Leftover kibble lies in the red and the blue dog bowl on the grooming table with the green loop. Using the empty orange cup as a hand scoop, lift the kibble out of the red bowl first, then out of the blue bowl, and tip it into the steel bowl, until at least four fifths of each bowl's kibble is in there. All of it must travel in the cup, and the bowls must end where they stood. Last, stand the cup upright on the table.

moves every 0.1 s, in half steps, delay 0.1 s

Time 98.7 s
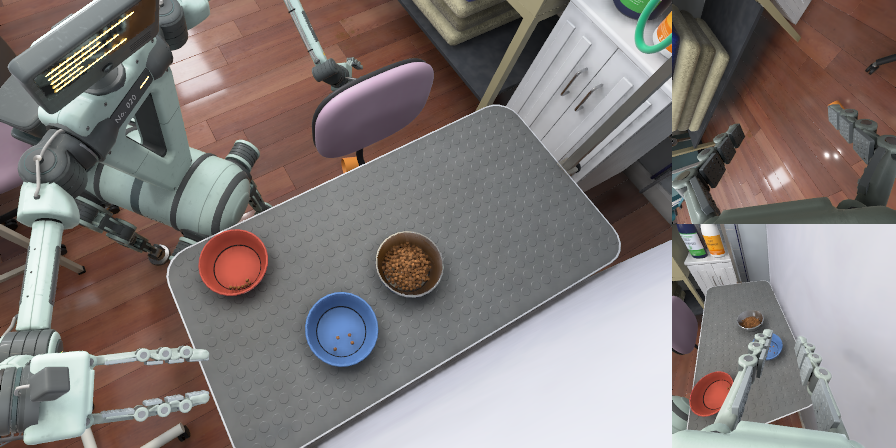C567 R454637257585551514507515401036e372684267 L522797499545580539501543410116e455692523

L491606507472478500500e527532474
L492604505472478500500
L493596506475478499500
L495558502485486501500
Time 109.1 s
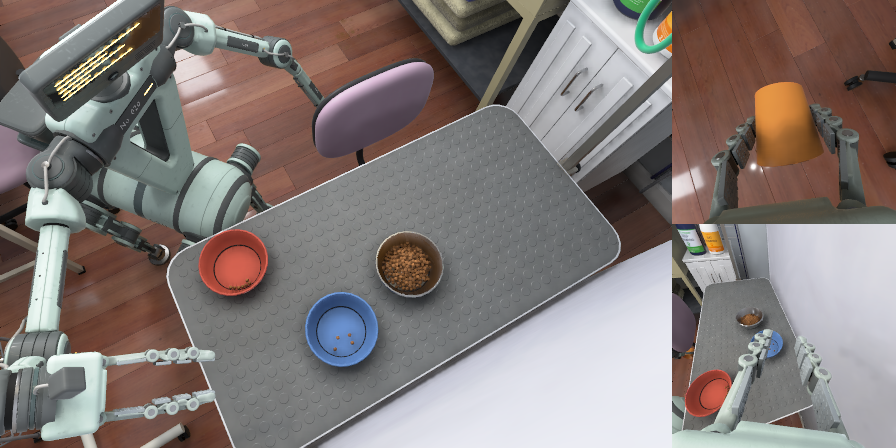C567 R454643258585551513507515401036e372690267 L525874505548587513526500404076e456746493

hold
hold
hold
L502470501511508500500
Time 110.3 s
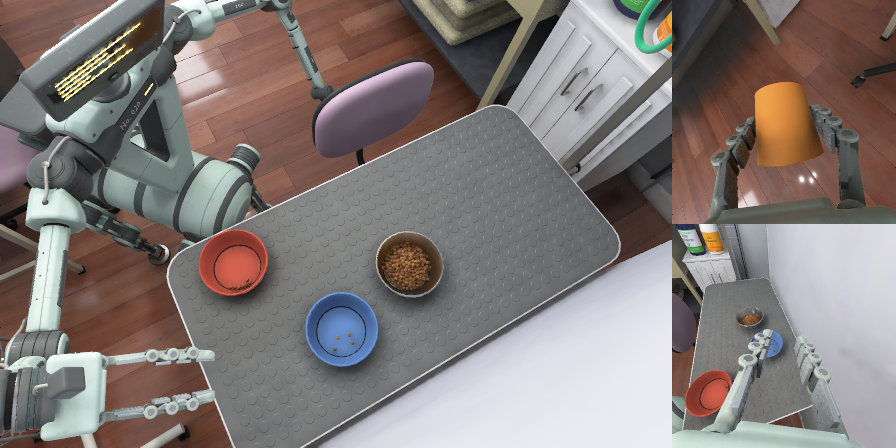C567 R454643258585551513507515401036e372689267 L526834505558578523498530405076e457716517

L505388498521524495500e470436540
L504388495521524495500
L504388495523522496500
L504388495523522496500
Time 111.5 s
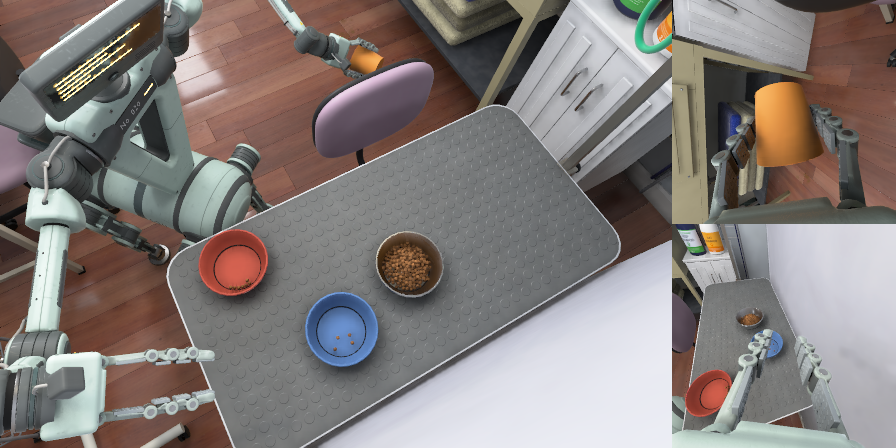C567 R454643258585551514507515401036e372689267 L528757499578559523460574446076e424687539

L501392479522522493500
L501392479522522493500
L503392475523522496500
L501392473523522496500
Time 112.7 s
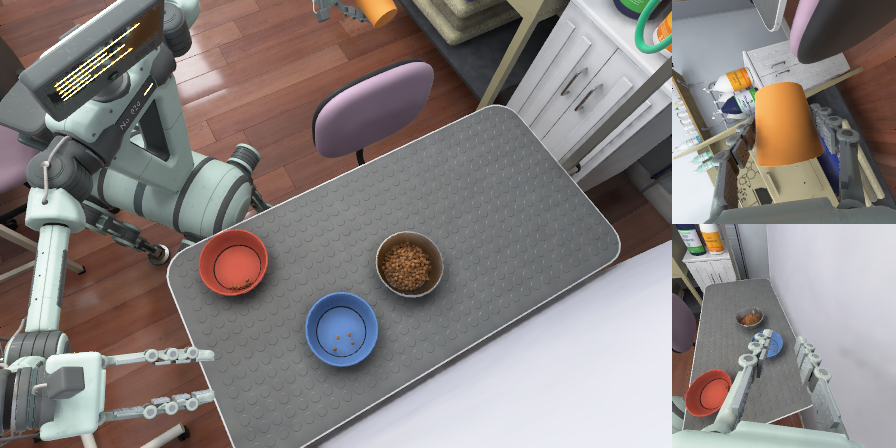C567 R454643258585551513507515401036e372689267 L527689478590543506457590509076e420686539

L494408440523522496500
L492412433524522494500
L492416429522522493500
L490424422521522495500
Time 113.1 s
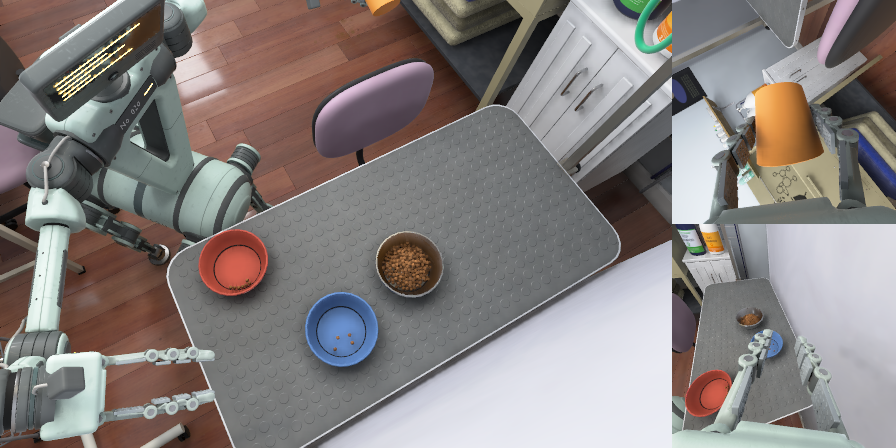C567 R454643258585551513507515401036e372689267 L525666462592539496464587534076e441686532

L487432412521522495500e592480440
L486442405522522493500
L485452403522522493500
L484468398521522495500
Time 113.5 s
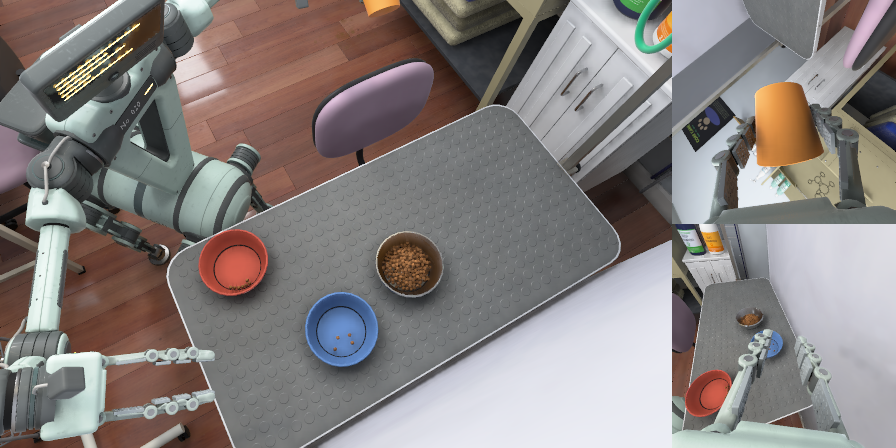C567 R454643258585551513507515401036e372689267 L522653441592538487475580554076e461681518

L482480393521522495500
L480492391521522495500
L480504392521522495500e542470432
L479516394521524495500
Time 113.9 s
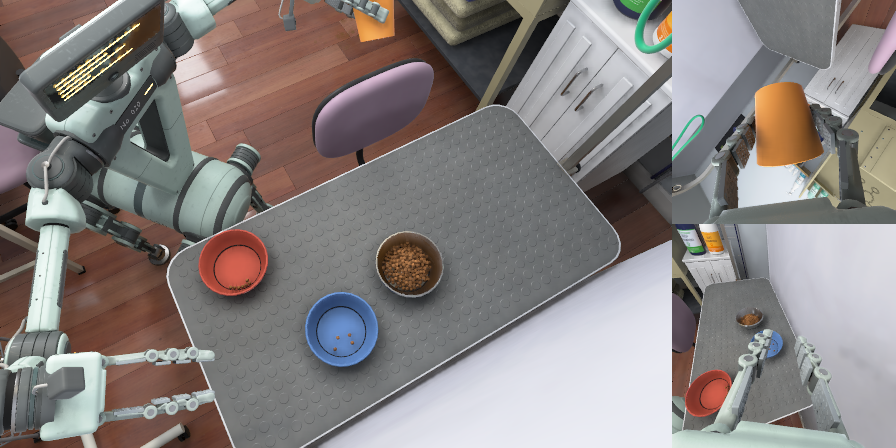C567 R454643258585551513507515401036e372689267 L517651417590538478487570570076e474674501

L479526394523524496500
L480536397522522497500
L481540408518520496500
L486526446511514498500
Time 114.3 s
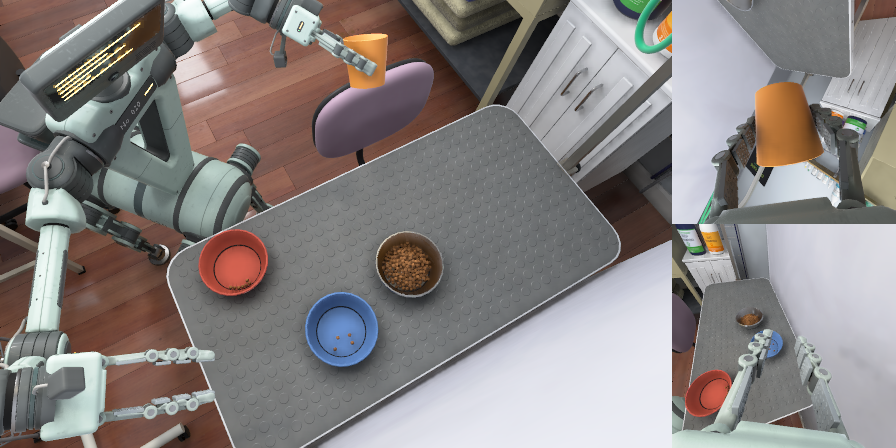C567 R454643258585551513507515401036e372689267 L513659395587540470502558582076e481672486

L495508483
hold
hold
hold
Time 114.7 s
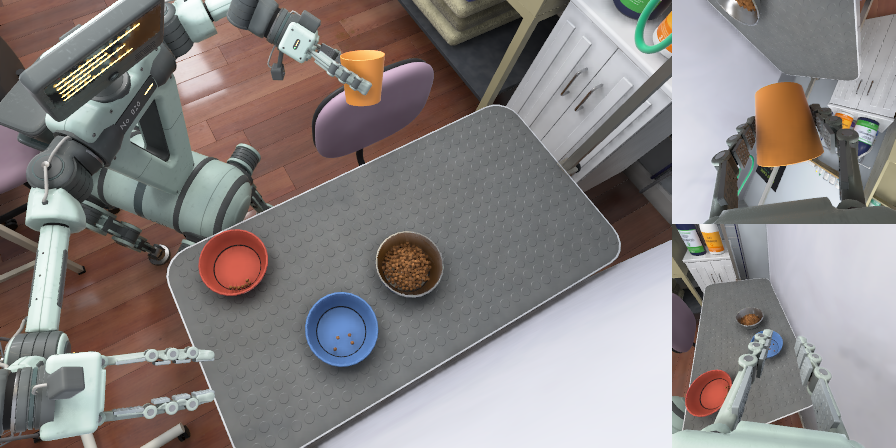C567 R454643258585551514507515401036e372689267 L512660392586540469504556583076e481672485

hold
L491520467507508498500
L481540429517518495500
L479550413521520495500
L478552415518520496500
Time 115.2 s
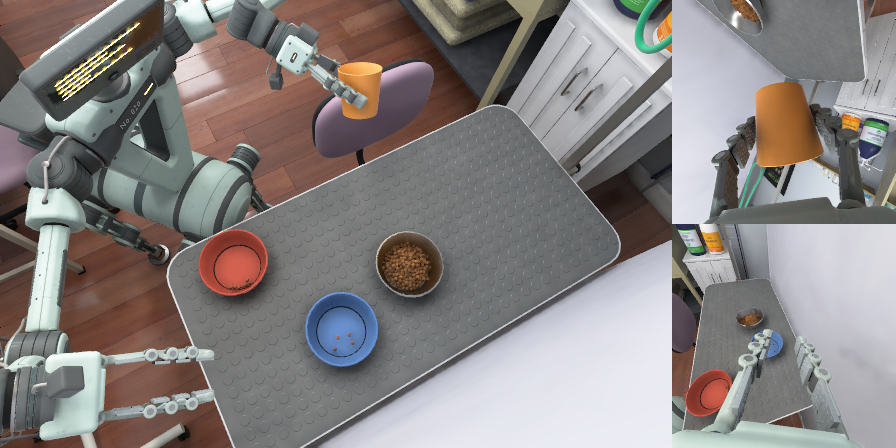C567 R454643258585551513507515401036e372689267 L510665382584541465512549586076e484673476

L475554416518520496500
L475560416518520496500
L478564420518520496500
L481568425518520496500
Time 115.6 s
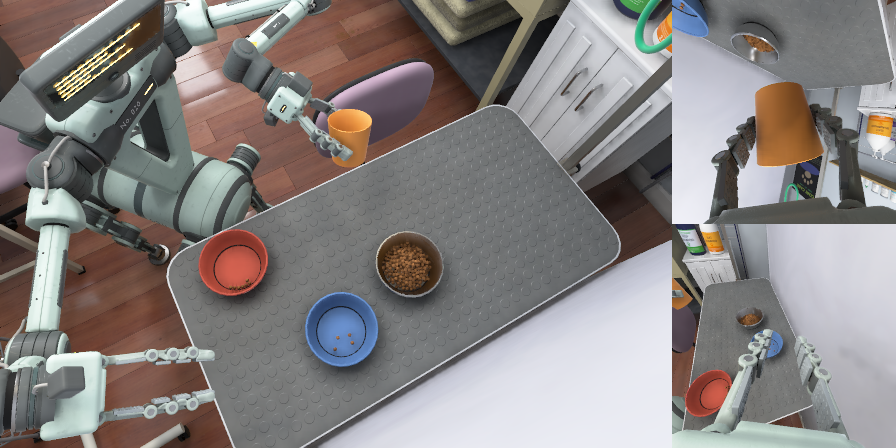C567 R454643258585551513507515401036e372689267 L505678363580544459526535590076e487675463

L479572430520520497500
L480578433520520497500
L483584441518520496500
L487586448518520496500e503524474
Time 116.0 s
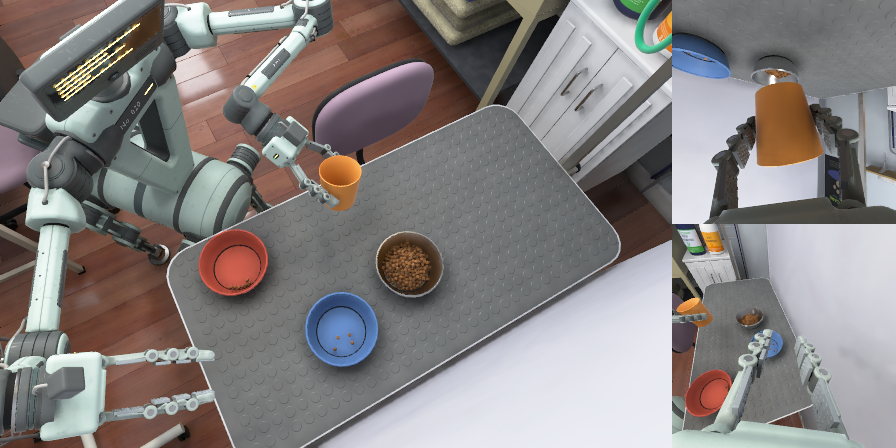C567 R454643258585551513507515401036e372689267 L501693349575548456539522590076e488678454

R500500500 L489584460518520498500e501522479
L489582471518520498500
L494572483518520496500
L496562492518518496500
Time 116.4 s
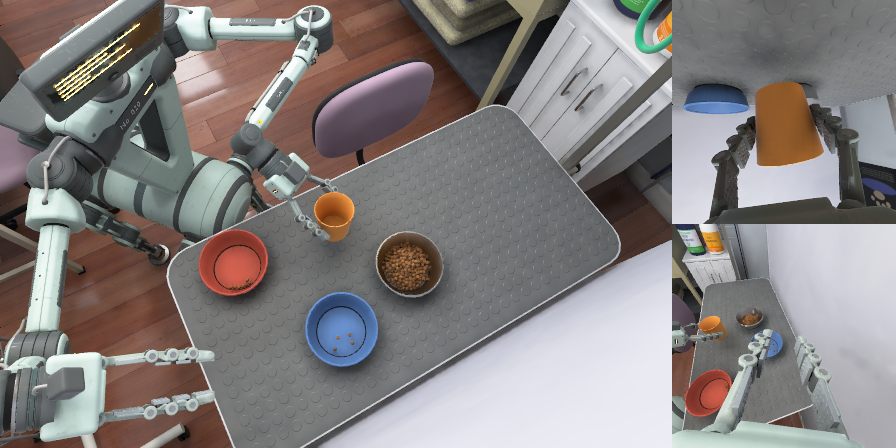C567 R454643258585551513507515401036e372689267 L498714339569554451554506584076e488685448

L499548497511512498500
L500538500
L499530502
L500520500
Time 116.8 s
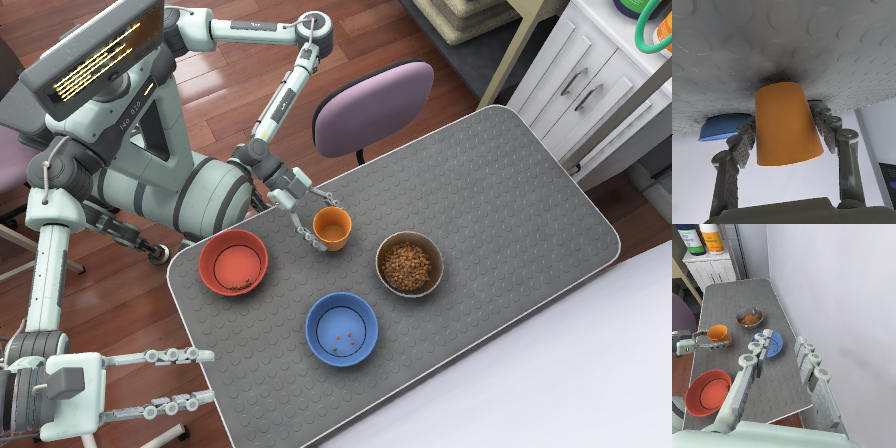C567 R454643258585551514507515401036e372689267 L498724339566556451560499580076e489689448

L500510500
hold
hold
L500500500500500500520
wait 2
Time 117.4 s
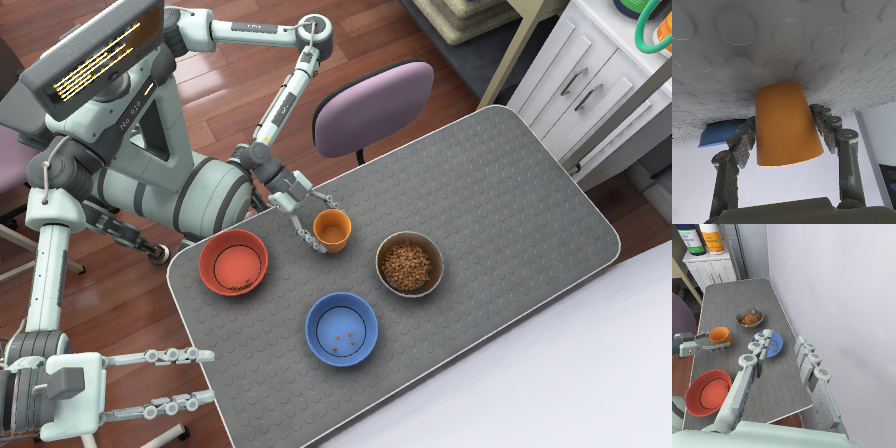C567 R454643258585551514507515401036e372689267 L498726339566556451560500580076e489689448

hold
hold
hold
L497498501500500500520
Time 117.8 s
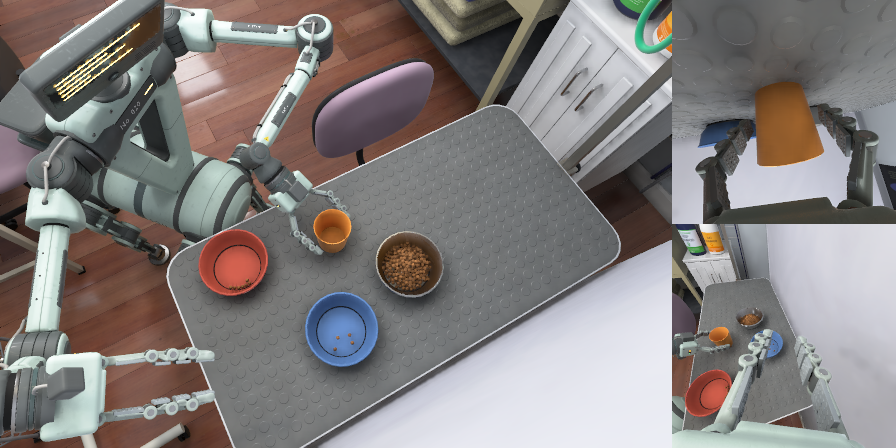C567 R454643258585551514507515401036e372689267 L498726339566556451560500580096e489689448

L486488510
L473472522
L462454529
L457442531
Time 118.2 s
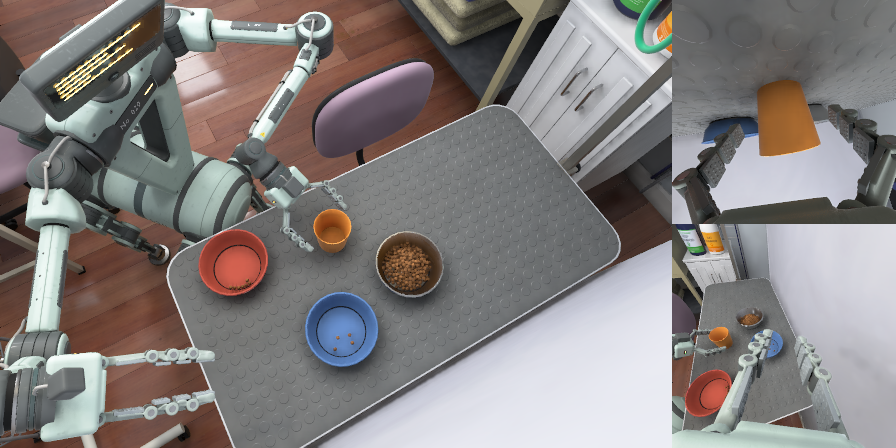C567 R454643258585551514507515401036e372689267 L494722342566556450560500580116e489686450

L459436532
L464432529
L468430524
L474436518
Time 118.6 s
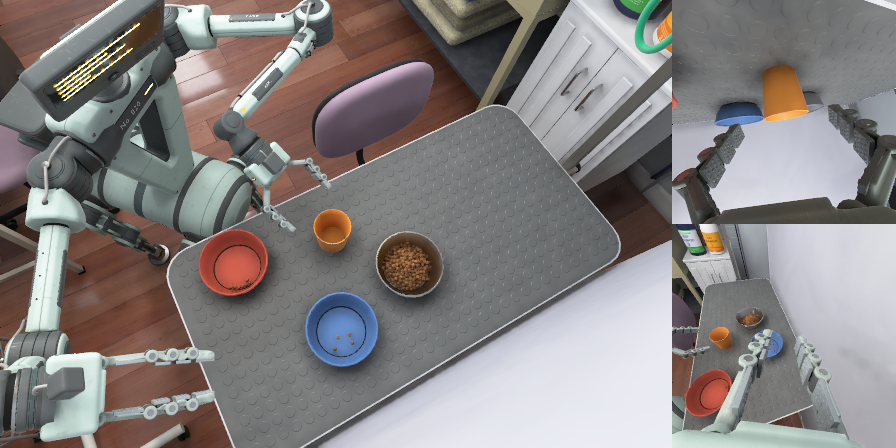C567 R454643258585551514507515401036e372689267 L485707349566556450560500580116e488678452

L486460510
hold
hold
hold
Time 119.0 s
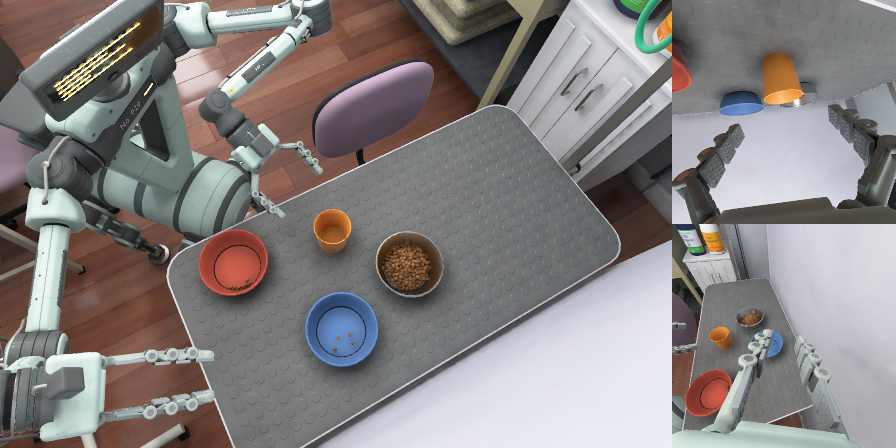C567 R454643258585551514507515401036e372689267 L482700351566556450560500580116e487675452

hold
hold
hold
hold
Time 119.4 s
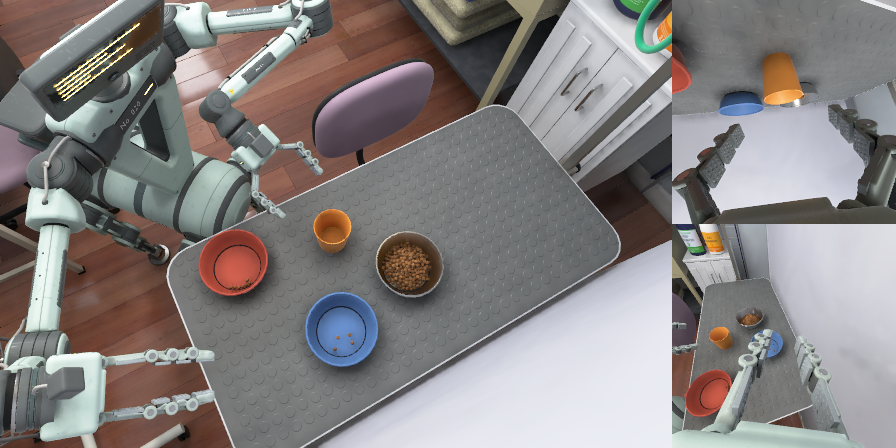C567 R454643258585551514507515401036e372689267 L482700350566556451560500580116e487675452

hold
hold
hold
hold
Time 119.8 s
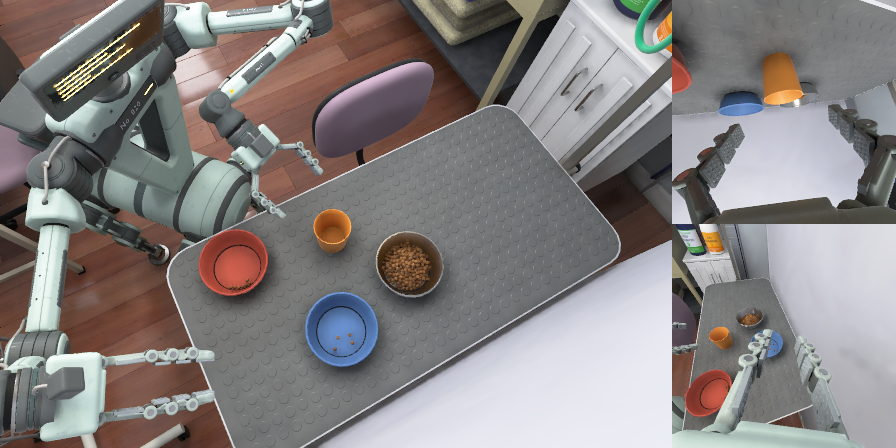C567 R454643258585551514507515401036e372689267 L482700350566556451560500580116e487675452

done
